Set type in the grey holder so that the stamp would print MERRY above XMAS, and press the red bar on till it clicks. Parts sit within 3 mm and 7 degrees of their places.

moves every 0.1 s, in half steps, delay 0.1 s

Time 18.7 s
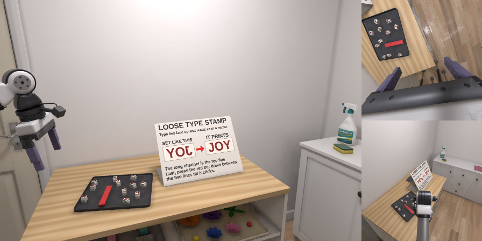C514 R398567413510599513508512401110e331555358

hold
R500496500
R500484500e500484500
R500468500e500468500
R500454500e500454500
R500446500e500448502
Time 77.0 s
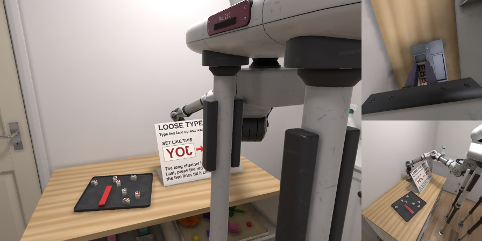C514 R506631576520598506530500405018e552536515

hold
hold
R500502500500500500515
R500502500500500500512
hold
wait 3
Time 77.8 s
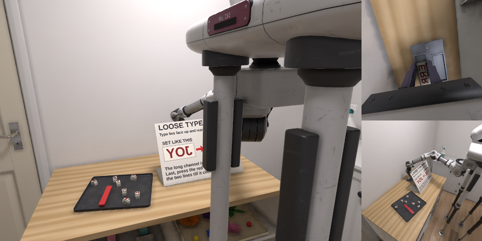C514 R506631576520598506530500405030e552536515

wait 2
R500480500
R493462497500496500500
R470452491500476500500
R442458483500454500500
R414468476500436500500
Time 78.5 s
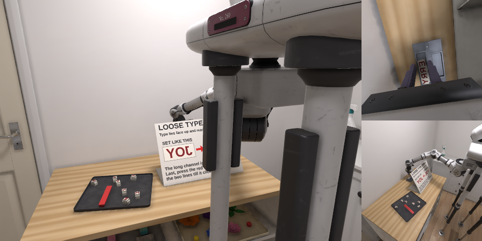C514 R504625576519598508536500407030e553532514

R399476470500426500500
R394480467500420500500
R393480463500420500500
R394482455500420500500
R394486447500420500500
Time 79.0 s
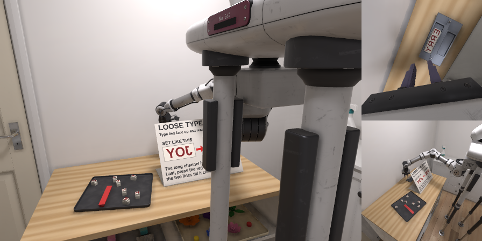C514 R479618568511598518585500448030e544529513

R394488437500418500500
R395490430500420500500
R396492422500420500500
R399496418500420500500
R409498409500420500500
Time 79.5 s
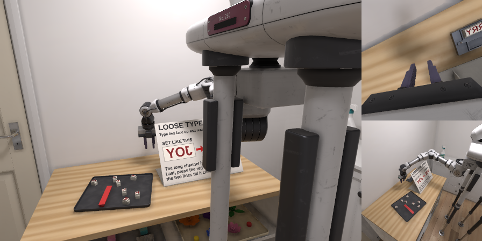C514 R452615552497598520598500517030e534529512

R425498404500420500500
R443498395500420500500
R459500390500420500500
R474502383500420500500
R487504378498420500500
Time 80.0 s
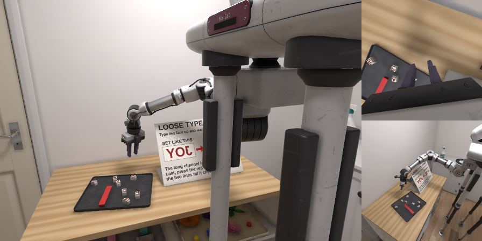C514 R434615529485598514568499573030e528530511

R494504373498420500500
R498504372500420500500
R501506378500418500500
R507508385500420498500
R512510394498420498500
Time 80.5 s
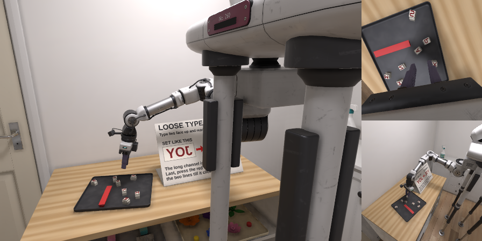C514 R431616494479598500495499600030e528531512

R516510403498420500500
R521514417500420500500
R524516424500420498500
R525516430500422498500
R526518436500428500500
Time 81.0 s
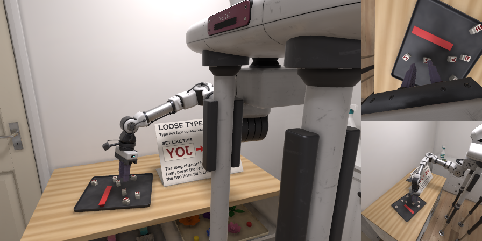C514 R436619470485598486430500572030e524536511

R519528452500446500500
R512536465500466500500
R504530481498484498500
R501514494
R498504500500500500500
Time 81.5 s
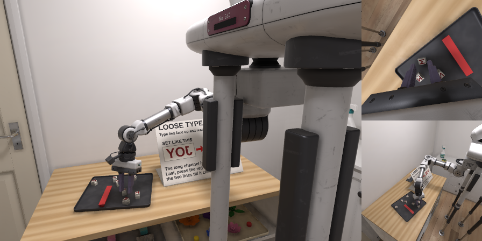C514 R440625459492598481407500537030e520541511

hold
hold
hold
hold
R500512498
R499526496
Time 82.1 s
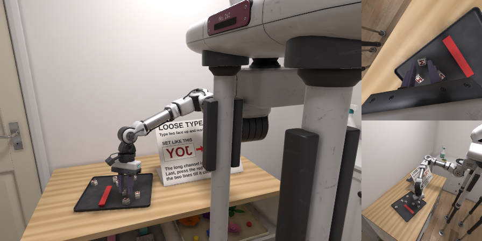C514 R440626459492598481407500537030e520542511

R499534494
R499530494
R497522496
R500514498
hold
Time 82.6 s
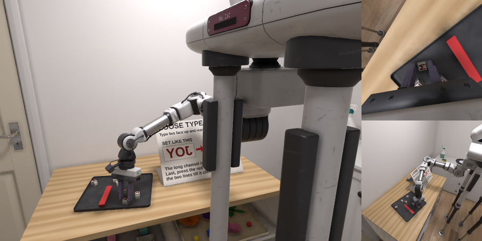C514 R439633457493598481407500537030e518545510

hold
hold
R498500500500500500470
hold
R500500500
hold
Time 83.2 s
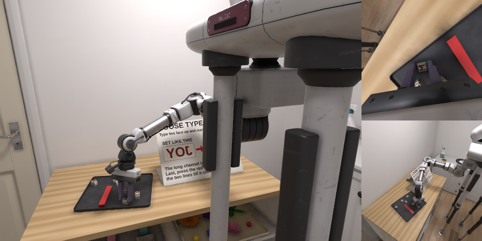C514 R439633457492598481407500537030e518546510

hold
hold
hold
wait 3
R500480500
R499460504500502500500
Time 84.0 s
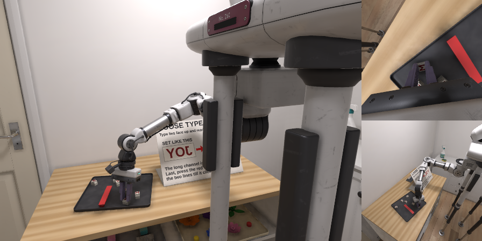C514 R439633457493598481407500537018e518546510

R495444525500518500500
R487442551500538500500
R481452581500560500500
R477464602500574500500
R479476614500580500500
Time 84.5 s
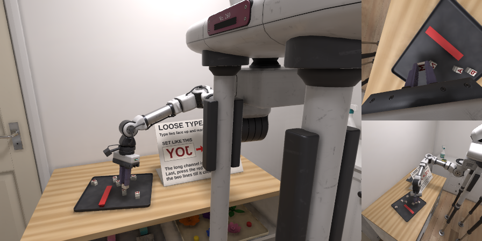C514 R436620470487598484423500564018e523538511

R484480619500580502500
R491486622500580502500
R496490627500582500500
R501494632500582500500
R507496633500582500500
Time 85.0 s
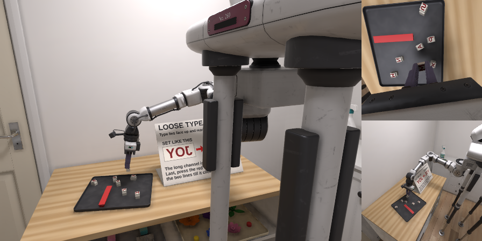C514 R434616501480598496485501599018e531534513

R509498633502580502500
R513498632502580500500e500490498
R524500626502580500500e500490498
R539500617500582500500e506490499
R559500605500582500500
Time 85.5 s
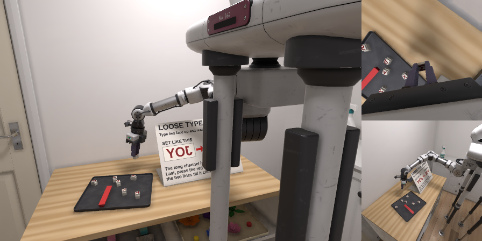C514 R437616532482598509548500588018e533532513

R575498594502582500500
R589500581502580500500
R599500573500580500500
R608500565500580500500
R614502562500582500500
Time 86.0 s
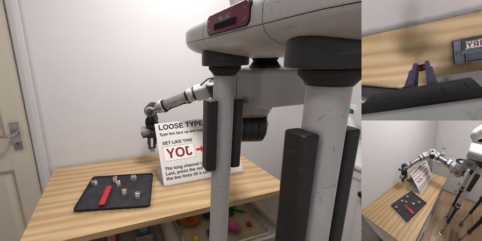C514 R460616557494598520597500526018e540529513

R616502561500582500500
R614502562500582500500
R608502555500580500500
R603502550500580500500
R595502539500580500500
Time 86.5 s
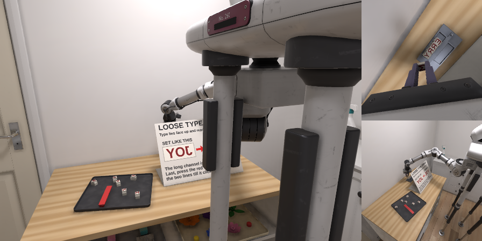C514 R489617572509598518589500455018e552526513

R585504531500582498500
R571508519500578500500
R561512513500572500500
R546522507500556500500
R527532505500536500500
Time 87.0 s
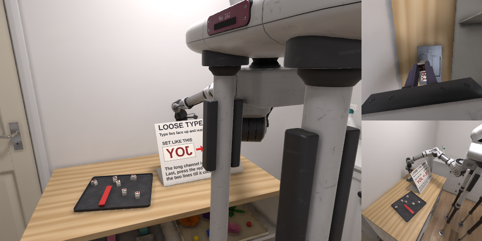C514 R508618578519598509541500409018e556527513

R513528502500516498500
R504514501
R500504500500500500500
hold
hold
hold
